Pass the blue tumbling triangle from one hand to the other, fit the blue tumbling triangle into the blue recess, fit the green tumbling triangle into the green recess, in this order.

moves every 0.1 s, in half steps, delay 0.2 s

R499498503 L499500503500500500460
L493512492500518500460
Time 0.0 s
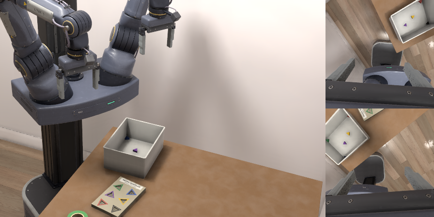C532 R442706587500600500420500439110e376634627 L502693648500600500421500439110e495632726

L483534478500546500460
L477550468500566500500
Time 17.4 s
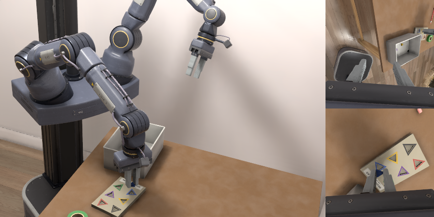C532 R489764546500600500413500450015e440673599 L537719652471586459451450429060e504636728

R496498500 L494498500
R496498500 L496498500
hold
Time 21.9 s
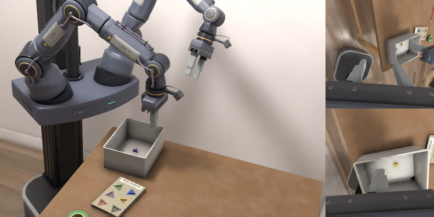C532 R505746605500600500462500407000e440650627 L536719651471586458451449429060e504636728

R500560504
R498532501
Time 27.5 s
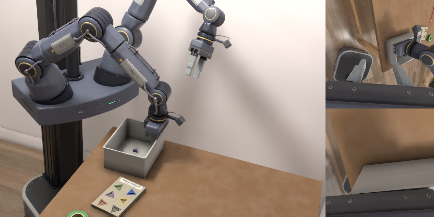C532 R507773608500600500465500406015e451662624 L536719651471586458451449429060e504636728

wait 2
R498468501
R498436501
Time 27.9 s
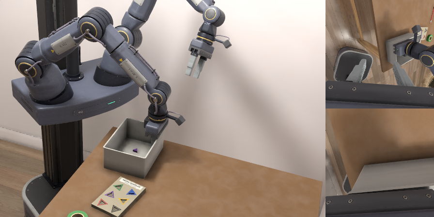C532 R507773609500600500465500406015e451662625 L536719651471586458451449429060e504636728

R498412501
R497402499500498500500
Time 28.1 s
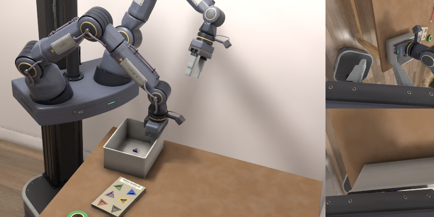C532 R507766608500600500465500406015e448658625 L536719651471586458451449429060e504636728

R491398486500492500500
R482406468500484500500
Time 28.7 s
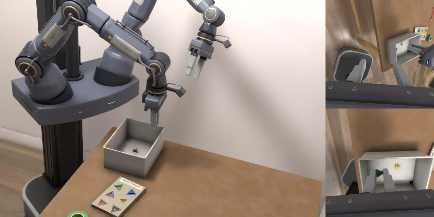C532 R501742596500600500480500402015e434649621 L536719651471586458451449429060e504636728

R451498410500478500500
R450498408500478500500
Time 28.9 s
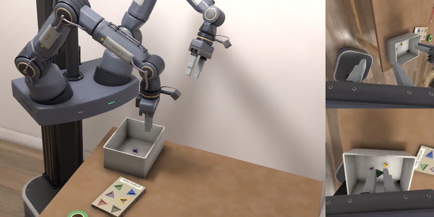C532 R497741589500600500486500401015e431649616 L536719651471586458451449429060e504636728

R449500406500478500500
R450502408500478500500
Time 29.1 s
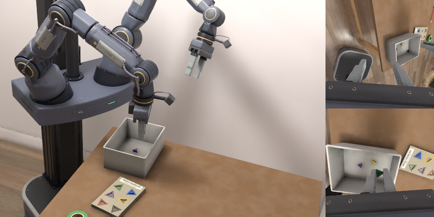C532 R490741576500600500497500400015e427651611 L536719651471586458451449429060e504636728

R453516411498478501500
R458536422497478499500
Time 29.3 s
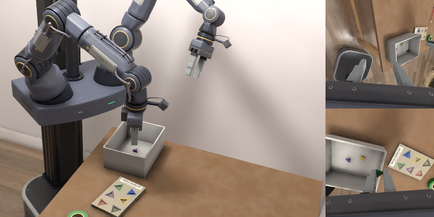C532 R485741565500600501505501400015e425653606 L536719651471586458451449429060e504636728

R471564445499478498500e504534464
R485582471500480500500e515538471
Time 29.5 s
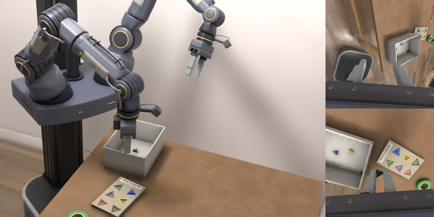C532 R481744558500600500511500401015e423656601 L536719651471586458451449429060e504636728

R493582492498484501500
R497562499497490499500
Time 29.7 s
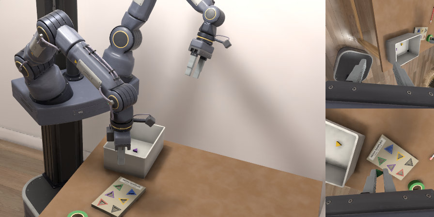C532 R478755553500600501521501402015e425660598 L536719651471586458451449429060e504636728

R498532501
R499510503
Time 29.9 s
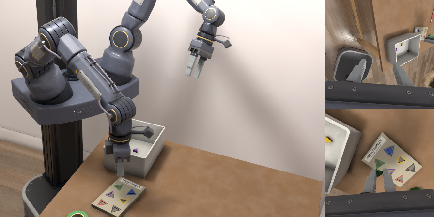C532 R478761552500600500525500403015e426663596 L536719651471586459451449429060e504636728

hold
hold
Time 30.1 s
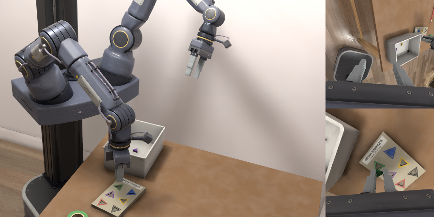C532 R478763552500600500526499403015e426664596 L536719651471586458451449429060e504636728

R498514501
R499530503
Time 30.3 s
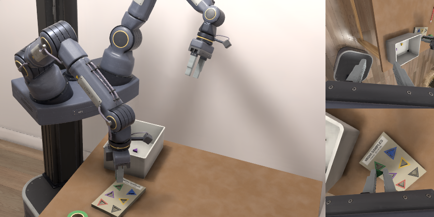C532 R478763552500600500526499403015e426664596 L536719651471586458451449429060e504636728

R499532503
R498524501
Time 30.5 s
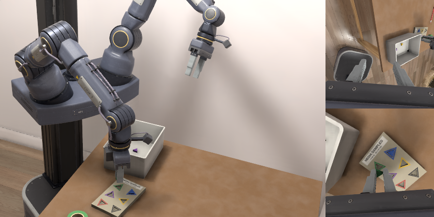C532 R478766552500600500526500403015e427665595 L536719651471586458451449429060e504636728

R498514501
R498508501
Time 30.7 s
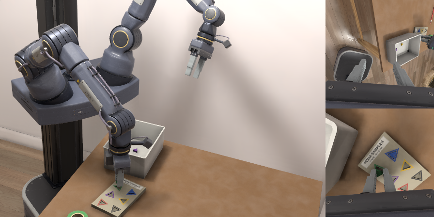C532 R479769553500600500526500403015e428667594 L536719651471586459451449429060e504636728

R498504501
R498504501
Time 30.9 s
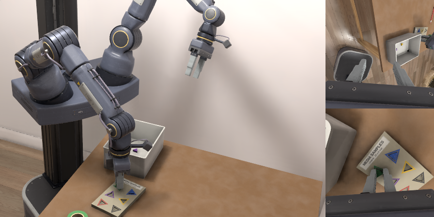C532 R479771553500600500526499403015e428667594 L536719651471586459451449429060e504636728

R498504501
R498506501
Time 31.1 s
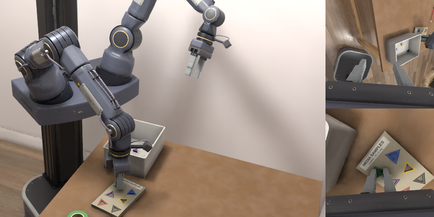C532 R478771553500600500526499403015e428668594 L536719651471586458451449429060e504636728

hold
hold
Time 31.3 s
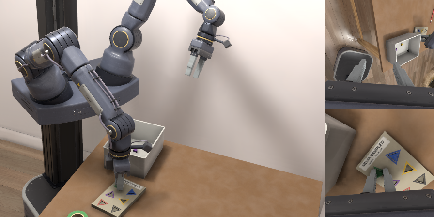C532 R478772553500600500526500403015e429668594 L536719651471586458451449429060e504636728

R498502501500500500510
R498502501500500500509
hold
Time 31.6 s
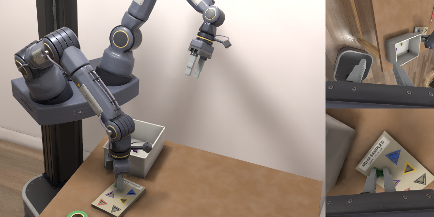C532 R478772553500600500526500403015e429668594 L536719651471586458451449429060e504636728

hold
hold
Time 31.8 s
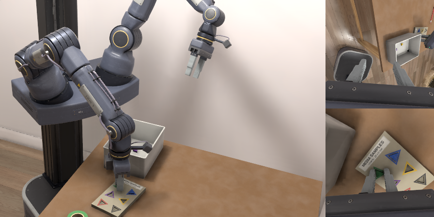C532 R478772553500600500526500403024e429668594 L536719651471586458451449429060e504636728

R498500501500500500500
hold
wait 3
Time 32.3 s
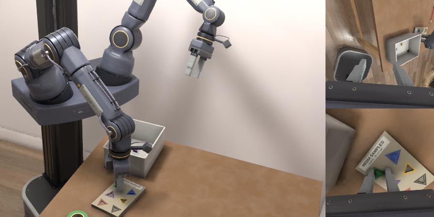C532 R478772553500600500526500403024e429668594 L536719651471586458451449429060e504636728

R498468501
R498434501500500500536
R499406503
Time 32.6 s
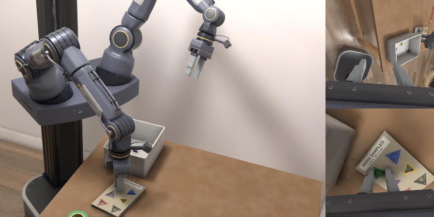C532 R478770552500600500526500403024e428667594 L536719651471586459451450429060e504636728

R498400501
R500408500
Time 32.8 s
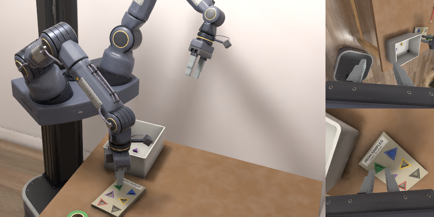C532 R478757553500600500526500403024e426662596 L536719651471586458451449429060e504636728

R498430501
R499462503
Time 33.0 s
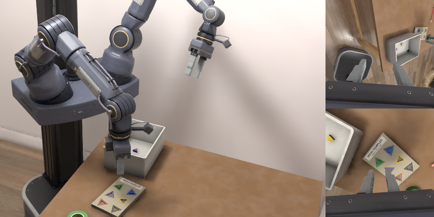C532 R478749552500600500526500403039e423658599 L536719651471586458451449429060e504636728

hold
hold
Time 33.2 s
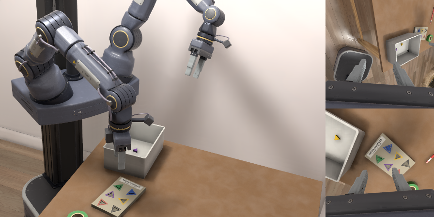C532 R478745553500600500526500403060e422657600 L536719651471586459451449429060e504636728

hold
hold
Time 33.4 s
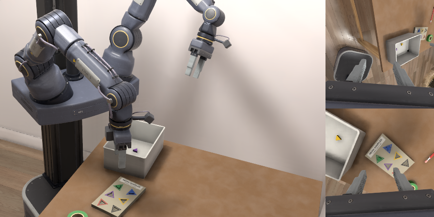C532 R479745553500600500526500403060e422657600 L536719651471586459451449429060e504636728

hold
hold
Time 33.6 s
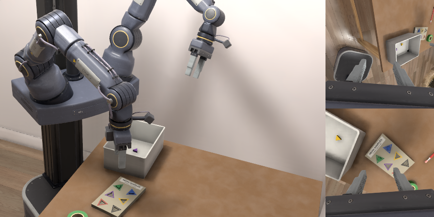C532 R478745553500600500526500403060e422657600 L536719651471586459451449429060e504636728

hold
hold
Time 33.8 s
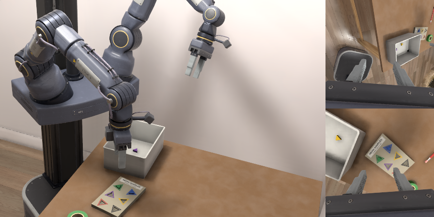C532 R478745553500600500526500403060e422657600 L536719651471586459451449429060e504636728

hold
hold
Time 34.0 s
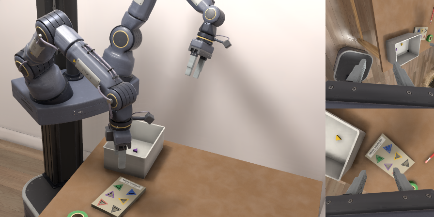C532 R478745553500600500526500403060e422657600 L536719651471586459451449429060e504636728

done
